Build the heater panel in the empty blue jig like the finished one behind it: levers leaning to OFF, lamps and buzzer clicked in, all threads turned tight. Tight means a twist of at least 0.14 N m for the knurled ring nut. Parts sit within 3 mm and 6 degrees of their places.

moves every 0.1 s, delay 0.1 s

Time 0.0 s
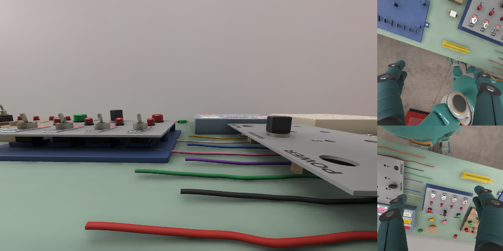C508 R478458275500600500403500476126t500425646i512574647m488574647e539426308 L410448259500600501597500524126t500575645i512426647m488426647e389416193 E486508

hold
R500498500e496503502 L500497500e497500502
R500491499e490507504 L500491499e492499504
R500484498501500500500e486504503 L500484499501500500500e490493504
R500478499e488496500 L500478498e493485502
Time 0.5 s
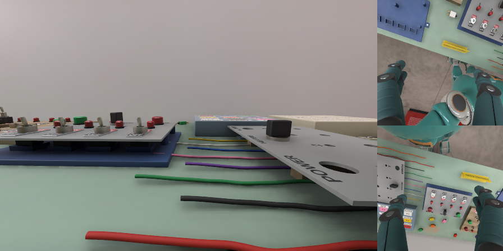C508 R479454275500600500403500476126t500425646i512574647m488574647e536428309 L411445261500600501597500523126t500575645i512426647m488426647e386415196 E486508

R500472499e494485496 L501472498e498479501
R501475499e500480495 L501475499501500500500e500477499
R501478498501500500500e503478495 L500478499e501476497
R500477499e503477493 L500477499e503474496
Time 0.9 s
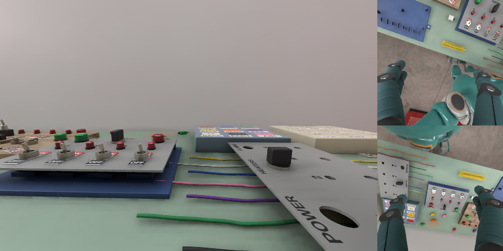C508 R478454273500600501403500475126t500425646i512574647m488574647e533431306 L410445257500600503597500524126t500575645i512426647m488426647e386417192 E486508

R500478499e504478493 L500478499e505473495
R500480500e505480493 L500480499e506473494
R500482500e505480493 L500481500e506473493
R500483500e506482492 L500482500e507472493
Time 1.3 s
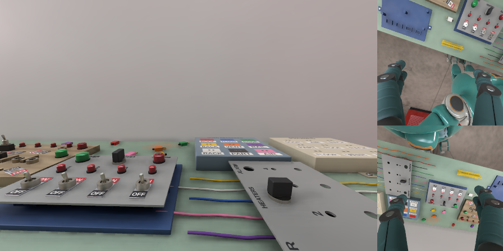C508 R479454271500600502403500475126t500425646i512574647m488574647e536431302 L411444255500600502597500524126t500575645i512426647m488426647e390414188 E486508

R500483501e506482491 L500483501e509470493
R500487502499500500500e508484490 L499488502499500500500e511469494
R499496504498500500500e507492493 L499496504e509476498
R499502504 L499502505499500500500
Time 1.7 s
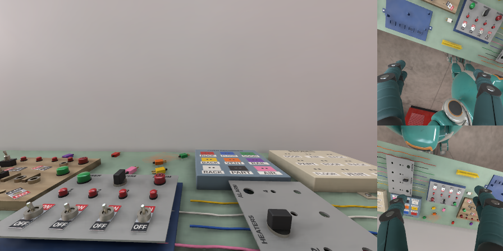C508 R478463271500600500403500476126t500425646i512574647m488574647e538439296 L410454256500600502597500523126t500575645i512426647m488426647e392416186 E486508

R499504503 L499504503
hold
hold
R501497498500500500500
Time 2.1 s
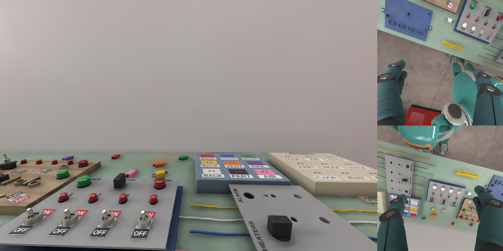C508 R478466272500600500403500475126t500425646i512574647m488574647e539441297 L410456256500600501597500524126t500575645i512426647m488426647e393417186 E486508

hold
B500502500
B500504499
B500506499
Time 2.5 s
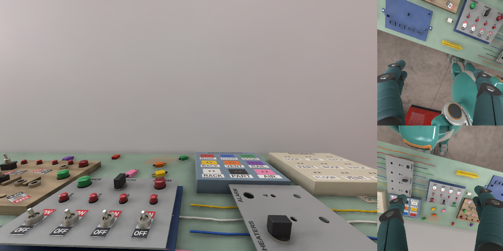C509 R478466272500600499403500476126t500425646i512574647m488574647e539442297 L410456257500600501597500523126t500575645i512426647m488426647e392417186 E486508

B501508498
B501510498
B501511497
B501513497
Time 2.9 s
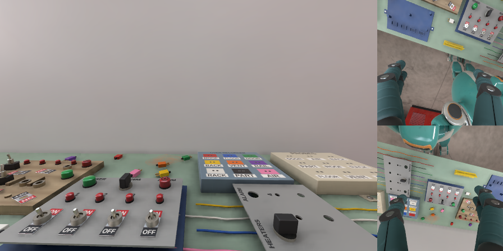C509 R473466269500600499403500475126t500425646i512574647m488574647e534442295 L406457253500600501597500524126t500575645i512426647m488426647e389418183 E486508

B501516497
B501518496
B501519496
B501521495
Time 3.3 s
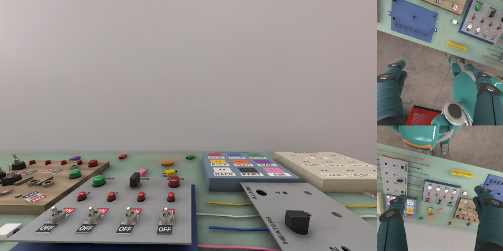C508 R478466273500600499403500476126t500425646i512574647m488574647e539442298 L411457258500600501597500523126t500575645i512426647m488426647e393418188 E486508

B502522495
B502524495
B502526495
B502528494
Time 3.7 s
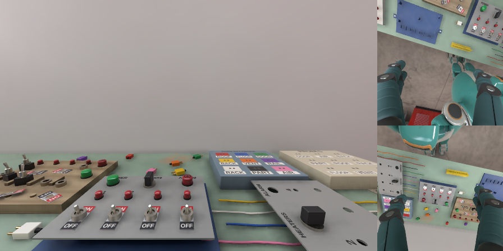C508 R472463274500600499403500475126t500425646i512574647m488574647e532439299 L404454258500600501597500524126t500575645i512426647m488426647e386415188 E486508

B502529493
B502530493
B502531493
B502533493
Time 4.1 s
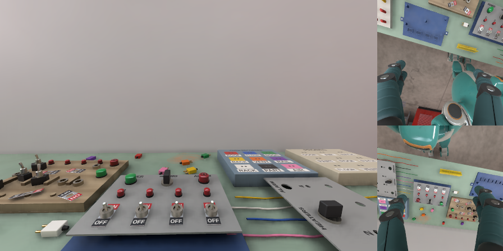C508 R477466269500600499403500475126t500425646i512574647m488574647e538442294 L409457253500600501597500524126t500575645i512426647m488426647e392418183 E486508

B503534493
B503535492
B503536492
B502537492
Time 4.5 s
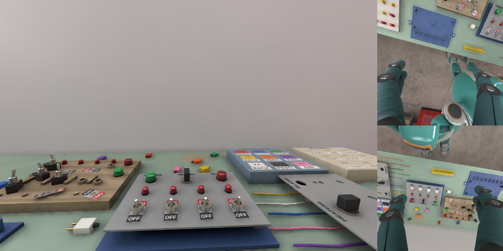C508 R474462272500600499403500477126t500425646i512574647m488574647e535438296 L406452258500600501598500522126t500575645i512426647m488426647e388413188 E486508

B502537492
B503538491
B503539491
B503540491
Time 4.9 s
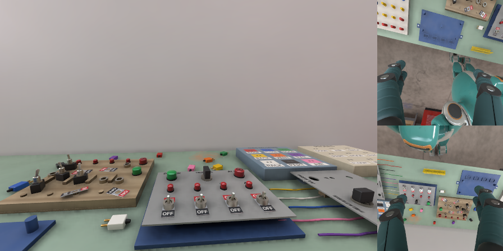C508 R474465269500600499403500476126t500425646i512574647m488574647e534441294 L406455254500600501597500523126t500575645i512426647m488426647e388417184 E486508

B503540492
B503540492
B503540491
B503540491
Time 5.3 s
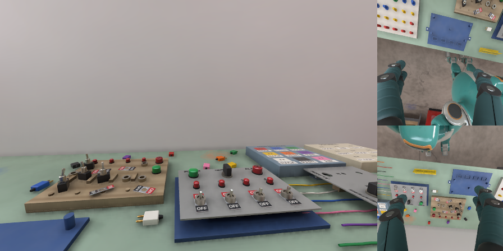C508 R474461269500600499403500476126t500425646i512574647m488574647e535437294 L407452254500600501597500523126t500575645i512426647m488426647e389413184 E486508

B503540491
B503539491
B503539491
B503539492
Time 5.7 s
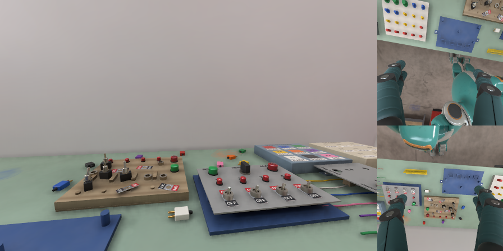C509 R477462269500600499403500475126t500425646i512574647m488574647e538438294 L409452253500600501597500524126t500575645i512426647m488426647e393413182 E486508

B503539492
B503539491
B502538491
B502537492
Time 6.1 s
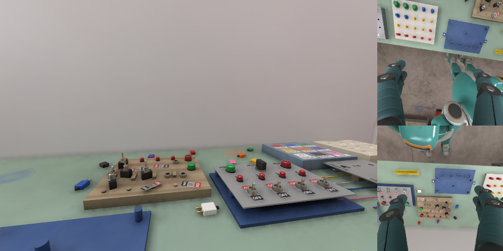C508 R470466274500600499403500476126t500425646i512574647m488574647e531442299 L402456259500600501597500523126t500575645i512426647m488426647e385418188 E486508

B503536492
B503535492
B502534493
B502533493
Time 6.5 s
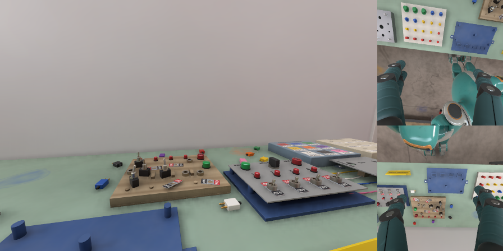C508 R475461270500600499403500476126t500425646i512574647m488574647e536437295 L408451255500600501597500523126t500575645i512426647m488426647e390412185 E486508

B502531493
B502530493
B502529494
B502528494
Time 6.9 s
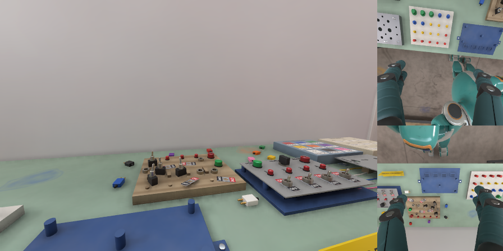C508 R476464270500600499403500476126t500425646i512574647m488574647e537440295 L408455255500600501597500523126t500575645i512426647m488426647e390416185 E486508

B502526494
B502525495
B502523495
B502521495
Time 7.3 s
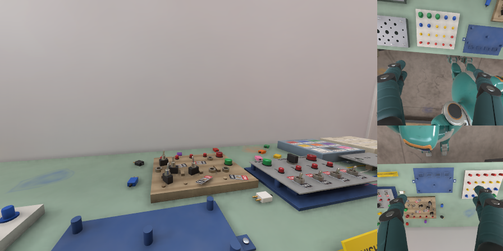C508 R477463266500600499403500476126t500425646i512574647m488574647e538438291 L409453251500600501597500523126t500575645i512426647m488426647e392414181 E486508

B501520496
B501518496
B501516496
B501514497
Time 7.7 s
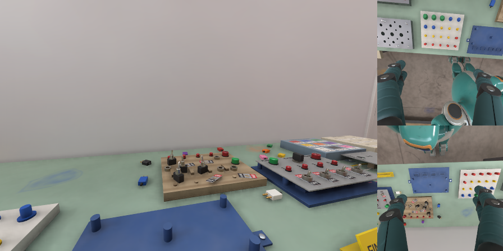C508 R475464270500600499403500476126t500425646i512574647m488574647e536440295 L408455255500600501597500523126t500575645i512426647m488426647e390416185 E486508

B501512498
B501510498
B501508498
B500506498
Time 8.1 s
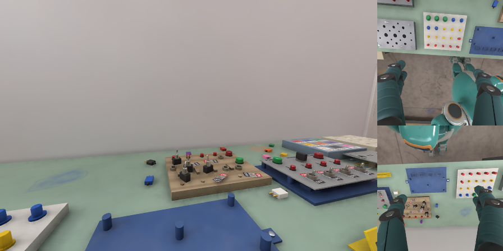C508 R480465273500600499403500475126t500425646i512574647m488574647e541441299 L412456258500600501597500524126t500575645i512426647m488426647e395417188 E486508

B500504499
B500503500
hold
hold
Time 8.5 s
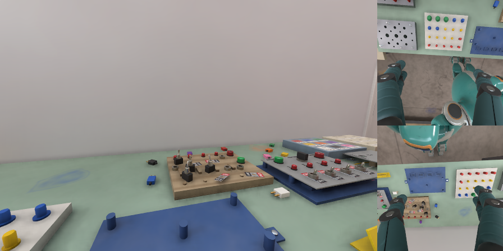C508 R480465273500600499403500475126t500425646i512574647m488574647e541441299 L413456258500600501597500524126t500575645i512426647m488426647e396417187 E486508

hold
E500502
E497519
E493547
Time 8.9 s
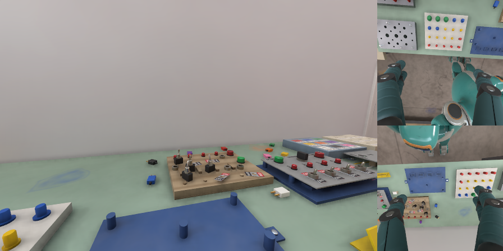C508 R481465273500600499403500475126t500425646i512574647m488574647e541441299 L413456258500600501597500524126t500575645i512426647m488426647e396417187 E486510

E490574
E488586
E489576
E493549
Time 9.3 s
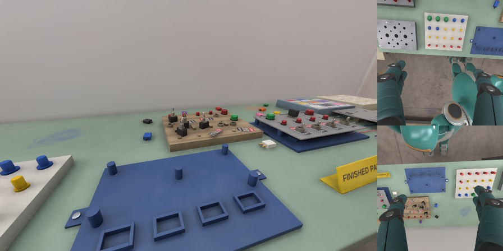C523 R477462270500600499404500471126t500425646i512574647m488574647e537438298 L410453251500600501596500528126t500575645i512426647m488426647e396414180 E483528

hold
hold
hold
hold
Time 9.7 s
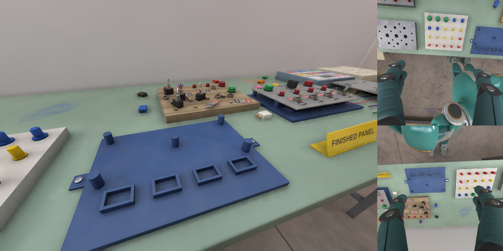C533 R474458271500600499405500469126t500425646i512574647m488574647e533434300 L407449252500600501595500530126t500575645i512426647m488426647e394410181 E482533

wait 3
R500500499
R500501497498500501500
R499502495496500501500
R499502493494501502500e504501502
R498502489492502503500e507500502
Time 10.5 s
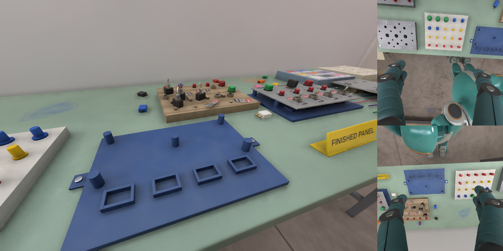C533 R476456268499600495405498469126t500425646i512574647m488574647e536432299 L409446250500600501595500530126t500575645i512426647m488426647e397407178 E482533

R499502486490502503500e508501503
R499502483488502503500e508503504
R498502481486503503500e509505505
R498499478484504504500e510505505
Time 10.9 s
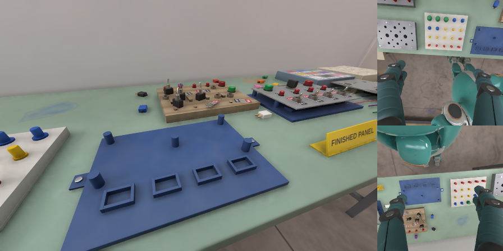C533 R475457261494598480404489474126t500425646i512574647m488574647e539433301 L409446250500600501595500530126t500575645i512426647m488426647e397408178 E482533

R499497476482505504500e513505505
R499495475479506503500e514506506
R499490473477508503500e515506506
R498487473476509502500e515508506
